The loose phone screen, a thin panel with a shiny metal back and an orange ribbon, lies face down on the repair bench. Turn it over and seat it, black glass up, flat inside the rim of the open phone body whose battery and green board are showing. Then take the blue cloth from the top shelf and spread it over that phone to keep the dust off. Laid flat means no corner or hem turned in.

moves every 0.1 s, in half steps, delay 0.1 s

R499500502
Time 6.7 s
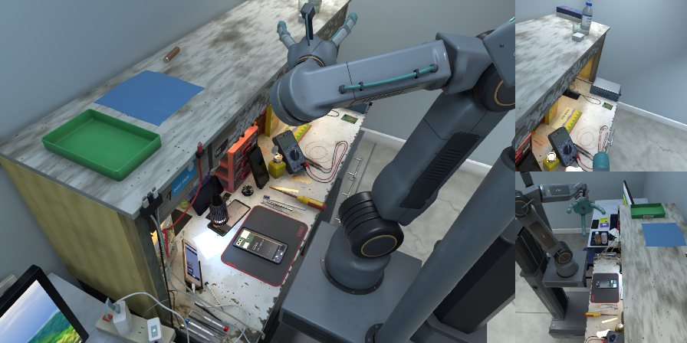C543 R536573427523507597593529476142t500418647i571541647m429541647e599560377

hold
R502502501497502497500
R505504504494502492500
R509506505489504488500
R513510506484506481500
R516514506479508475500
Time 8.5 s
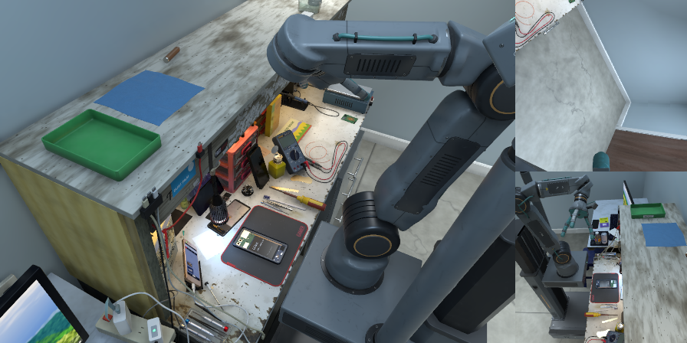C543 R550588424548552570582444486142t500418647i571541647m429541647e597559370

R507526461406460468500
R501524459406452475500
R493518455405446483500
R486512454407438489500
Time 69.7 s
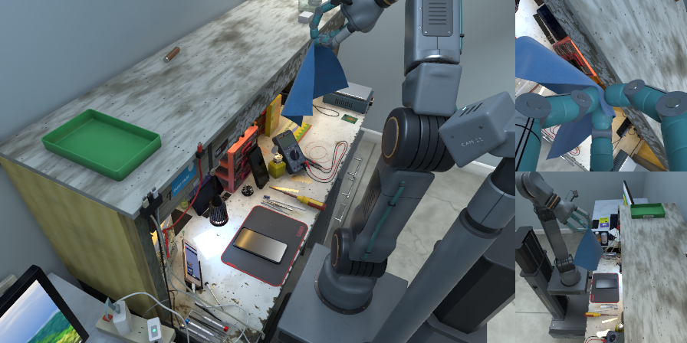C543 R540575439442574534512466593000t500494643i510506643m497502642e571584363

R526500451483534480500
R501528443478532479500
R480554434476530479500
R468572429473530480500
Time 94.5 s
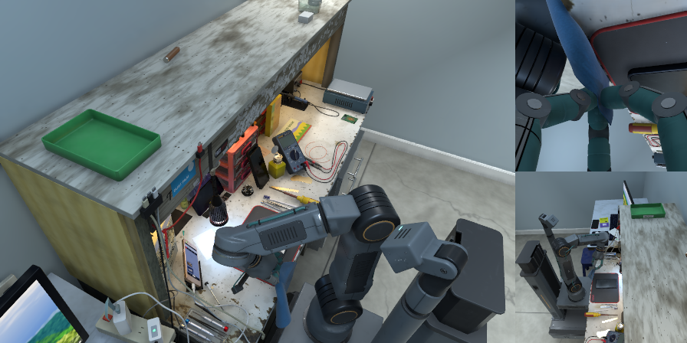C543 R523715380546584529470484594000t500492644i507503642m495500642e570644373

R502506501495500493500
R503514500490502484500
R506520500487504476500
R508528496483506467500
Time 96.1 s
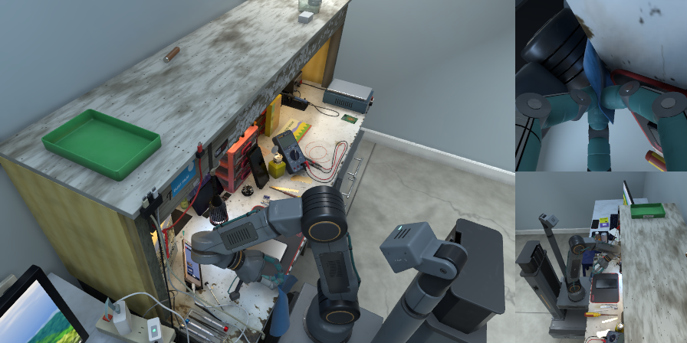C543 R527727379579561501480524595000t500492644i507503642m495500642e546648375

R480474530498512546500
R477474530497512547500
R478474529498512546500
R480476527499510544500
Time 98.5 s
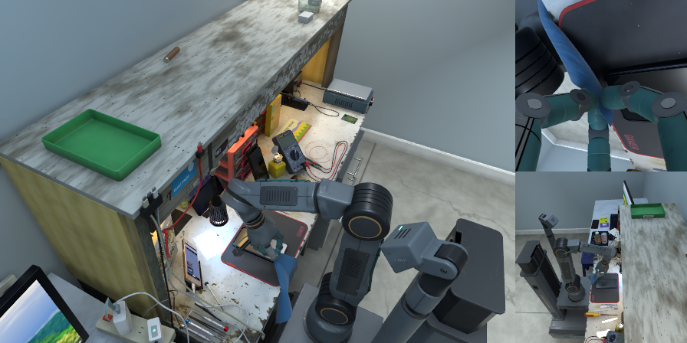C543 R524720395542590491481518597000t500492644i507503642m495500642e569644375

R584496618500492469500
R585496619500492469500
R582496614500490469500
R572500595503484471500
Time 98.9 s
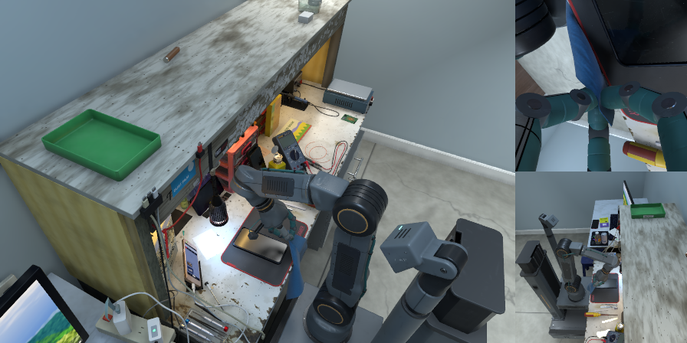C543 R538720415557582491482523596000t500492644i507503642m495500642e565645378

R557504569508476475500
R535508527513464482500
R515512492516452487500
R498516462521442491500
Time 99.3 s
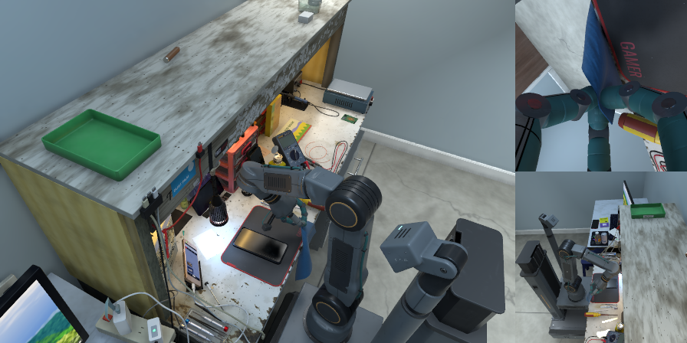C543 R548720427568574500475523594000t500492644i507503642m495500642e563645381

R490520444522438495500
R485520435524434497500
R483520431521434497500
R474518426515438497500
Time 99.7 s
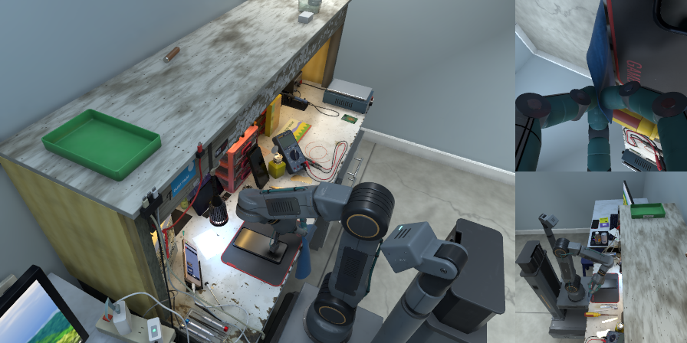C543 R548722422567570525451516586000t500492644i507503642m495500642e570644374

R464514422510446498500
R446506415501454498500
R431498408496462499500
R418492402490468497500
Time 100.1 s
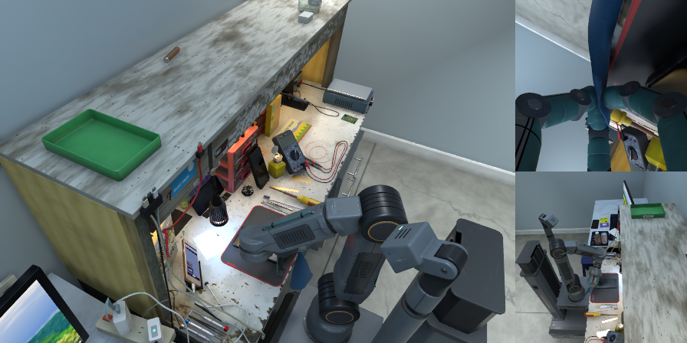C543 R542725410554565553424510565000t500492644i507503642m495500642e576644373

R410490398485472496500
R407488396484476494500
R406488400484478494500
R408484417481482495500
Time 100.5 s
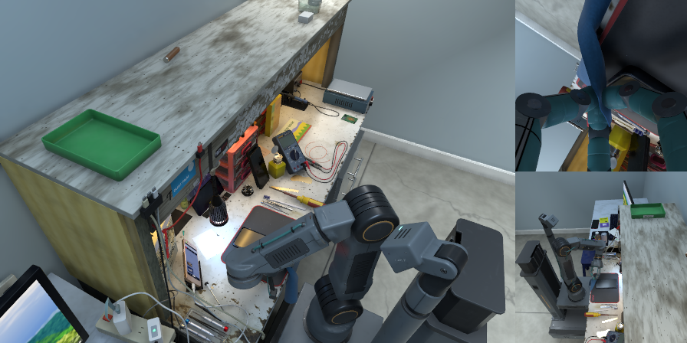C543 R529724395546567558415515550000t500492644i507503642m495500642e568644372

R411480441480490493500
R418474489476504491500
R426468535475516487500
R437466575473528485500
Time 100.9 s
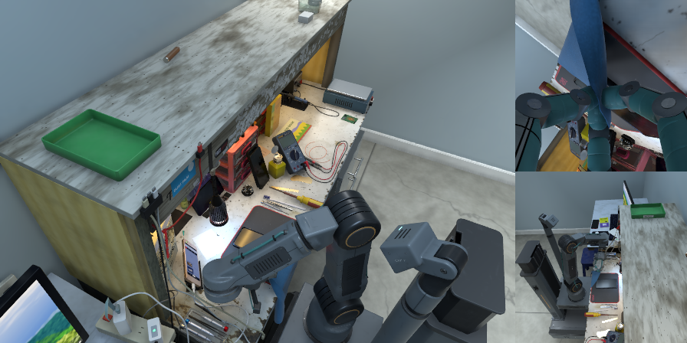C543 R515721384545571555412522542000t500492644i507503642m495500642e557646369

R447466594475532487500
R462472586481528489500
R475478567486522491500
R486486541
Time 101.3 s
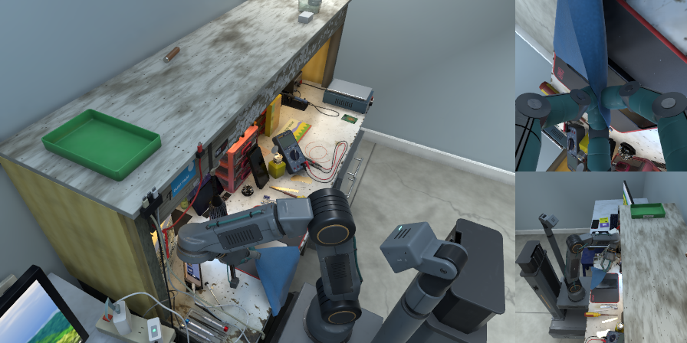C543 R507716395557573537421535551000t500492644i507503642m495500642e546648373

hold
hold
hold
hold
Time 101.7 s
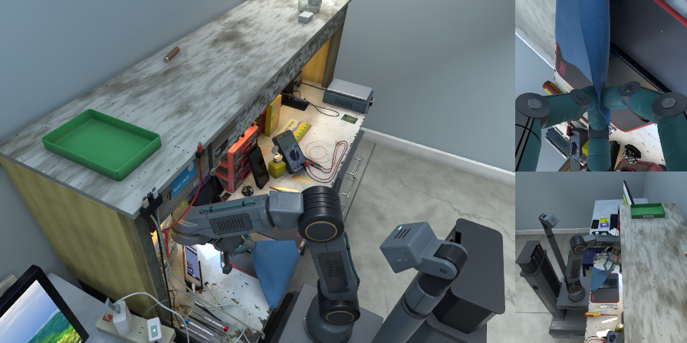C543 R505714400560573532425538554000t500492644i507504642m495500642e543649375

hold
hold
hold
R501498498
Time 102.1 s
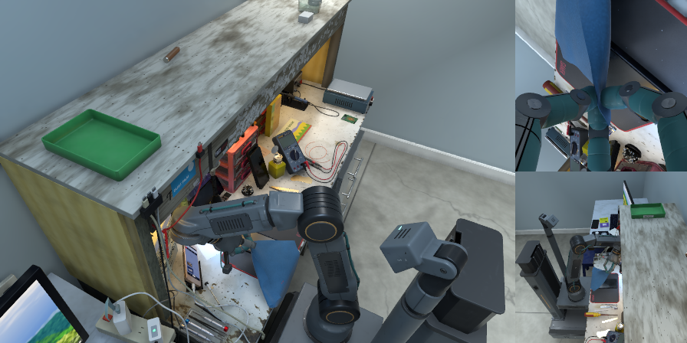C543 R505714400560573532425538554000t500492644i507504642m495500642e543649375

hold
hold
hold
R503502503500502506500
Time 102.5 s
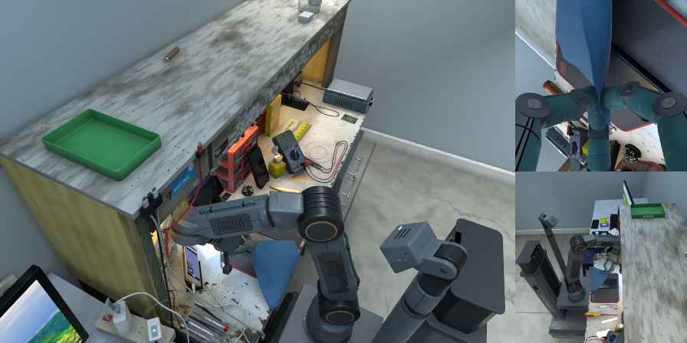C543 R505714400560573532425538554000t500492644i507504642m495500642e543649375

R508508506500504513500
R514518512501508527500
R521530515501510543500
R527540520502514557500
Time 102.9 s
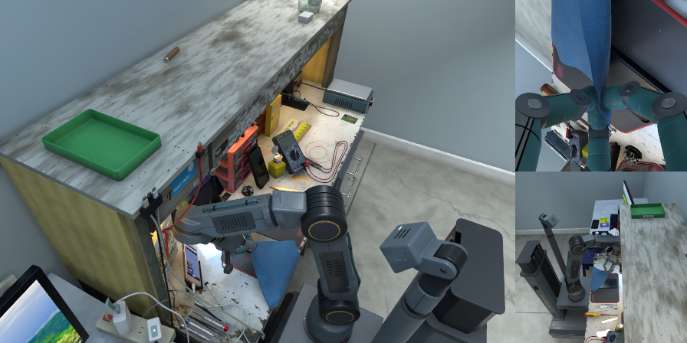C543 R505715400558575531425536555000t500492644i507503642m495500642e546648375

R532544521501520567500
R533538520501530567500
R534526516499542560500
R535504511494562545500
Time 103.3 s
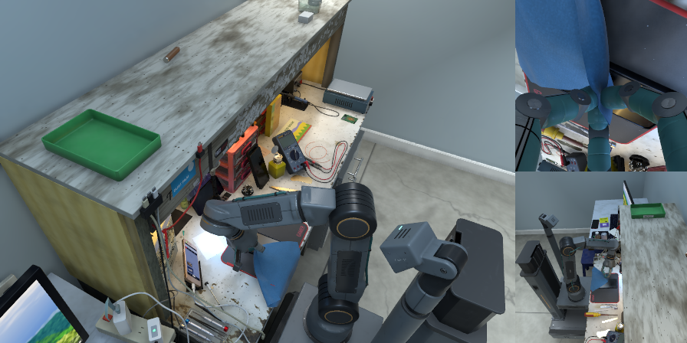C543 R509722403538588529422513561000t500492644i507503642m495500642e563645375

R536482507485578530500
R536464504479592516500
R536452501474602509500
R535446498471606504500
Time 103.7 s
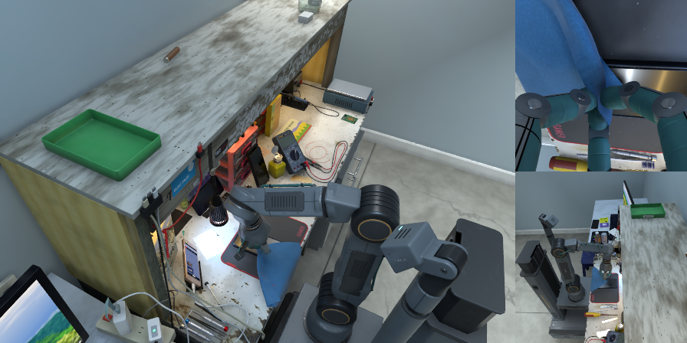C543 R514723404523596516445500583000t500492644i507503642m495500642e573644373

R537444497469608503500
R537444497469608503500
R536448501467606501500
R524462515467592501500
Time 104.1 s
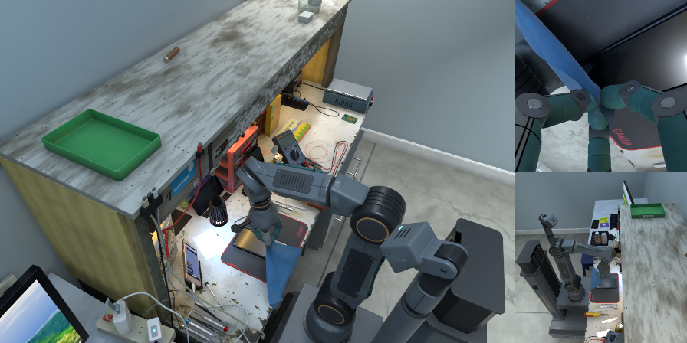C543 R520714403520597485504515599000t500492644i508503642m495500642e574644372

R506484534466576500500
R478518563465550502500
R455546588465526504500
R440564602467508509500
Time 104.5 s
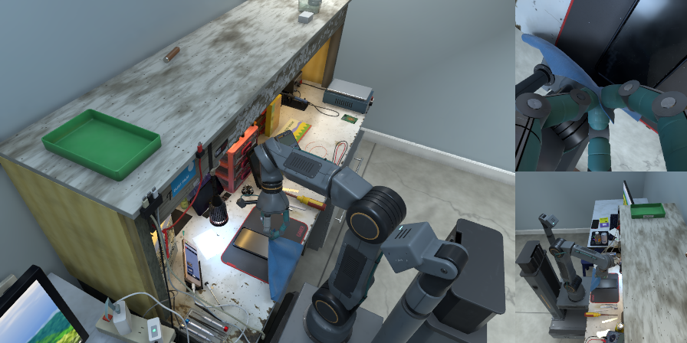C543 R522710406507592462545531583000t500492644i508503642m496500642e572644374

R438570602469498508500
R449558582475496508500
R463544560484496507500
R479526534
